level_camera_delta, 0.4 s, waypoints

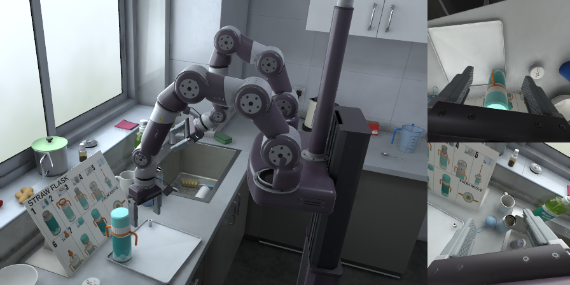R -116 654 1403, -77 62 17, -12 -41 90, 81. L -174 756 1028, -1 100 0, -66 0 -76, 84. Base. Camera 995, 3 42 91, 100 -6 0

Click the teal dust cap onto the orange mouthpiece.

R500500500 L523498486499497499500 B500500500
